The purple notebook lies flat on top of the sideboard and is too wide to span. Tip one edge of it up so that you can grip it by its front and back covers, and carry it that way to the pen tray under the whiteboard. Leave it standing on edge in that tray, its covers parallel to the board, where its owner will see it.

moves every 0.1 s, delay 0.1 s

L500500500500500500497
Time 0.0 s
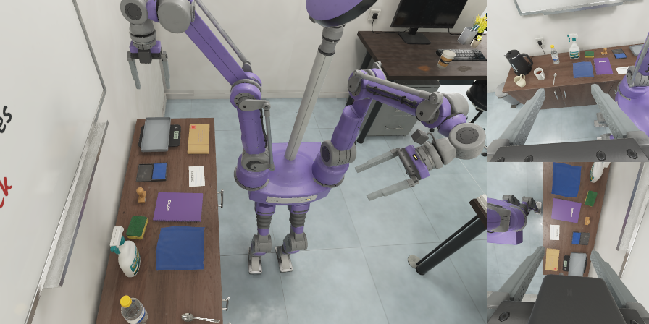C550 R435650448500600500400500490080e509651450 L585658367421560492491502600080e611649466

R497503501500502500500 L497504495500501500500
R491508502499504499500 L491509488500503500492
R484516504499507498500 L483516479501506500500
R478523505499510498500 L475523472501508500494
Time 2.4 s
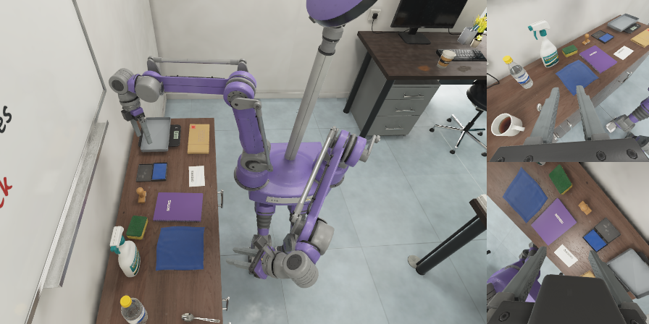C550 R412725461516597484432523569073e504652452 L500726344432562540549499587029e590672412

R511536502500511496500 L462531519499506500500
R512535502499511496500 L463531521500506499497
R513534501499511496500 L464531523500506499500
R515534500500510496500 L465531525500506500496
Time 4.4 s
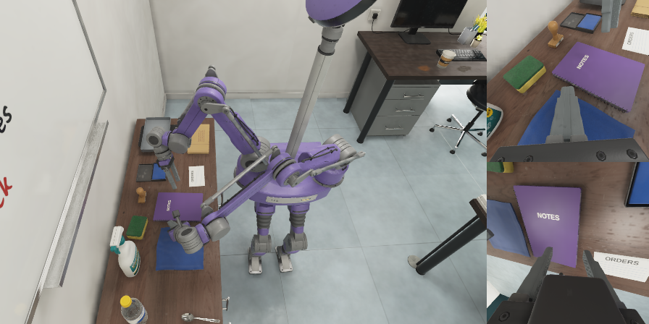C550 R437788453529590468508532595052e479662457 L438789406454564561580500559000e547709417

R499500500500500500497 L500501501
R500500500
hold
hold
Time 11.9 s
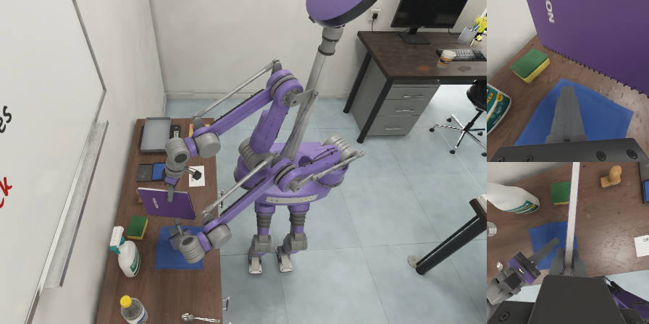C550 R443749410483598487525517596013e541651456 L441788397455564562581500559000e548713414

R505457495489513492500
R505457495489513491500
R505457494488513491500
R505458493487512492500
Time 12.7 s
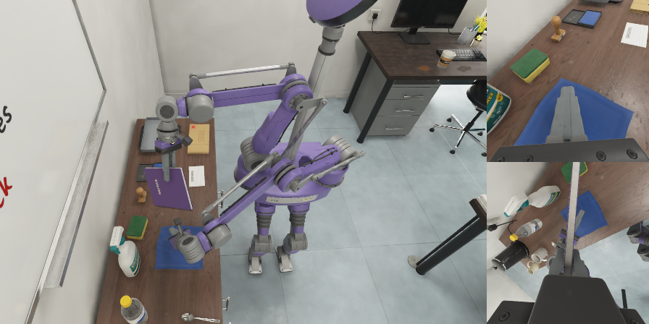C550 R447712405499590457564533569013e549653454 L441788397455564562581500559000e548713414

R497456492487511492500
R495455492486511492500
R492455491485510492500
R488454492485510492500
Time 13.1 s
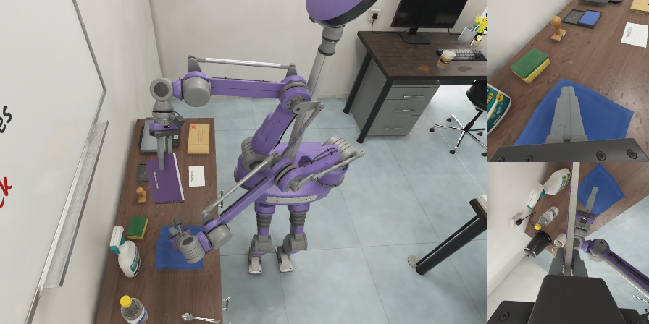C550 R446693401502580441578536551013e548653451 L441788397455564562581500559000e548713414

R485454493485509492500
R479454494484509492500
R474455494484509493500
R466457496484508493500
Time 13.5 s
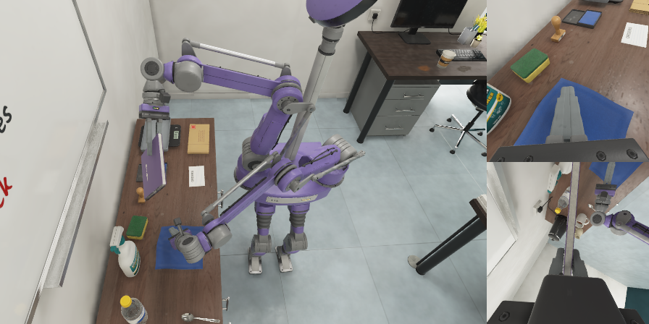C550 R440673398502565424589534532013e540651448 L441788397455564562581500559000e548713414

R460460498485507493500
R453468499486507494500
R449476499487506495500
R446487499489504495500
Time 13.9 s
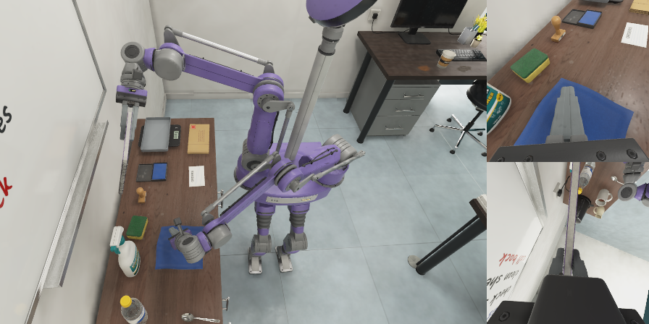C550 R423657396499548412595528515013e524650448 L441788397455564562581500559000e548713414

R446495499491503496500
R453503497493503497500
R462506496495503498500
R473507497
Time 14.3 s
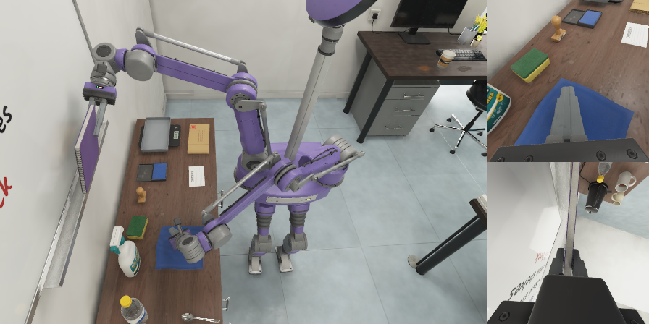C550 R401654395498536407597523507013e504652450 L441788397455564562581500559000e548713414

R482506498498501500500
R491503499
hold
R501499500499500500500
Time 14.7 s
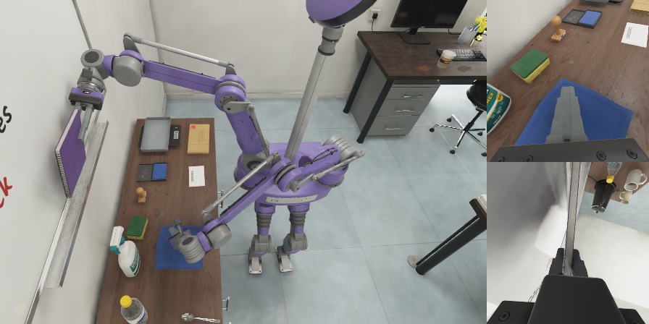C550 R392657393497534406597522504013e496654450 L441788397455564562581500559000e548713414

R501499500
R500500500
R497506500499500498500
R495514500499500496500
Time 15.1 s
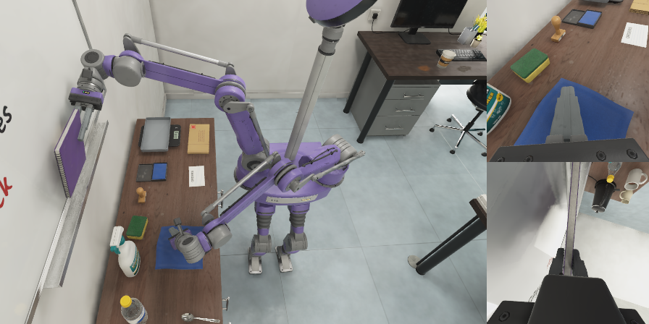C550 R392657393497533406597522504013e496654450 L441788397455564562581500559000e548713414

R493520500499500494500
R493521500500500493500
R495517500500500493500
R498512500500500494500
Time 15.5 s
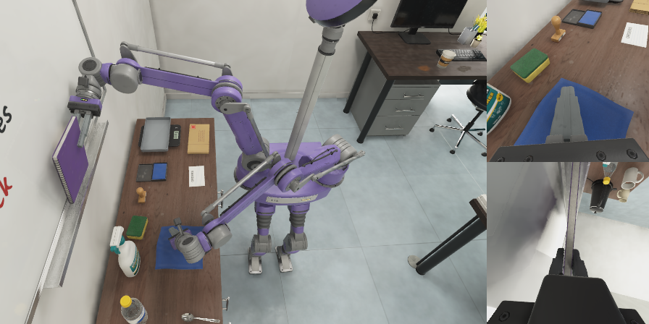C550 R389664393499534406599514504013e493656450 L441788397455564562581500559000e548713414

R499507501499500495500
R500504501499500496500
R500502501
R500501500500500499500
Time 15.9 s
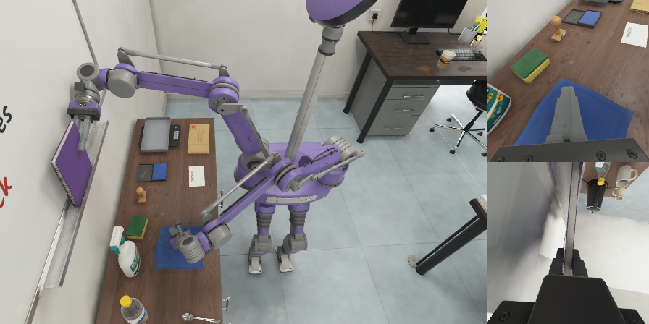C550 R388668393502534406600506504013e491656450 L441788397455564562581500559000e548713414

hold
hold
R500501500500500499510
R500501500500500499508
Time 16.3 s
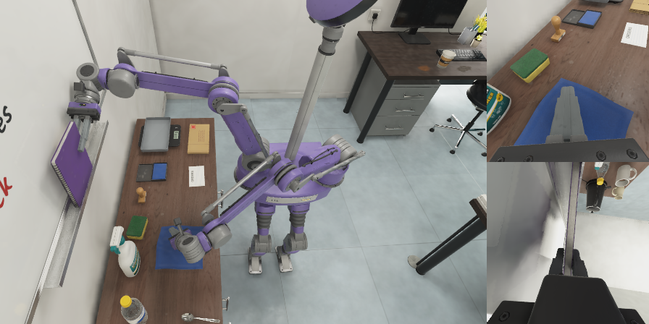C550 R388668393502534406600506504013e491656450 L441788397455564562581500559000e548713414

hold
hold
R500500502
R498497510500503500500
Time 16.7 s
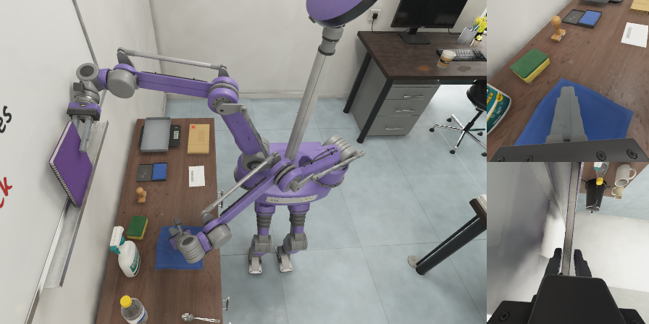C550 R388669393502534406600505504021e490657450 L441788397455564562581500559000e548713414

R496494518500507500500
R496493519500511499500
R495494516500515498500
R495496510500518497500
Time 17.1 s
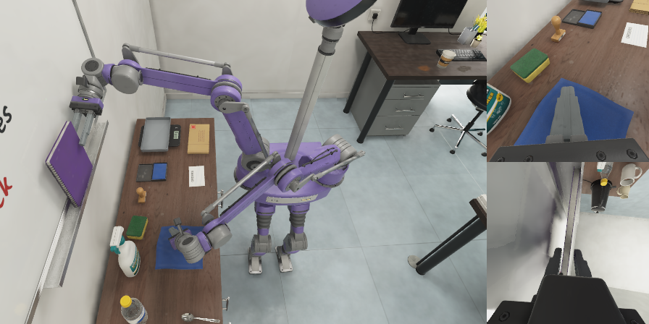C550 R387667399494534406600504495021e494655451 L441788397455564562581500559000e548713414

R495498506499519497500
R495499504499519497500
R495500503499519497500
R495501502499518497500
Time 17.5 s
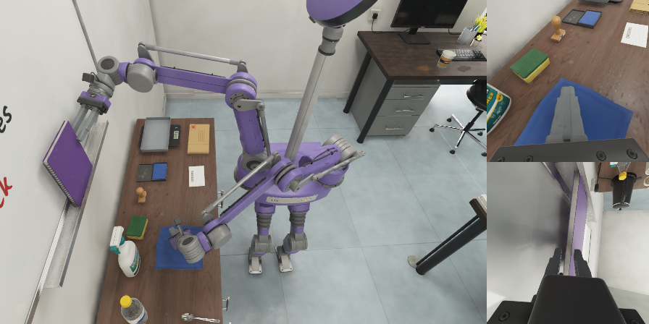C550 R384666402471534411595500469021e506651450 L441788397455564562581500559000e548713414

R495500502498517497500
R495500501498516497500
R495501501498514498500
R497500501499509499500
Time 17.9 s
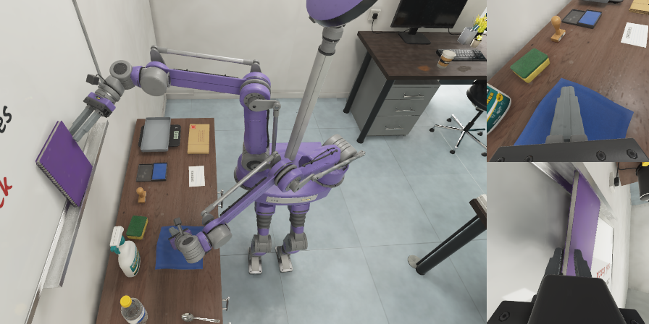C550 R382666403451534420584494446021e517650449 L441788397455564562581500559000e548713414

hold
hold
hold
R499498506
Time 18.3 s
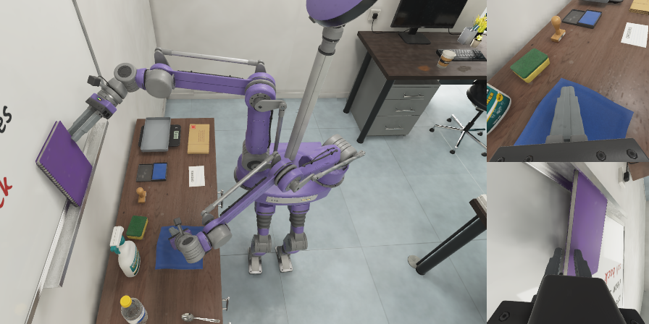C550 R381666403445534424579493440021e520650448 L441788397455564562581500559000e548713414

R501494512500500500510
R508491519
R518490522500500500529
R527491520
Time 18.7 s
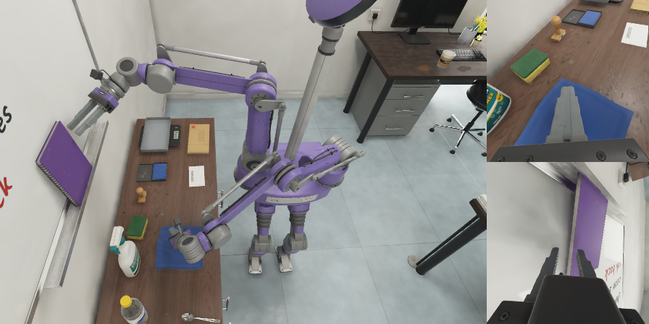C550 R383663409445534424579493439038e521650449 L441788397455564562581500559000e548713414

R531493516500500500525
R526495511
R518497506
R509499503
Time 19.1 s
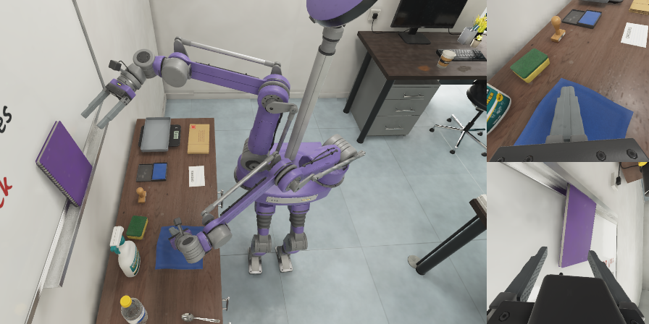C550 R395660416445534424579493439070e531650447 L441788397455564562581500559000e548713414

hold
hold
hold
hold
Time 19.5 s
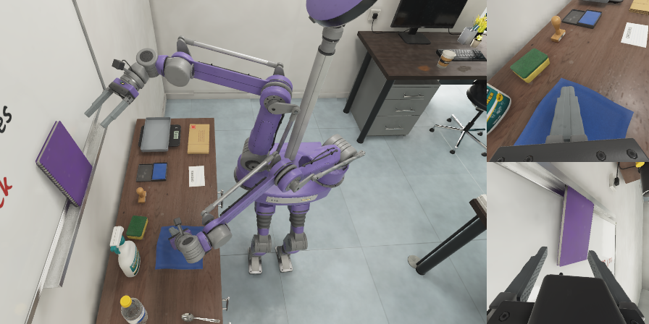C550 R396660417445534424579493439070e533650447 L441788397455564562581500559000e548713414

hold
hold
hold
hold
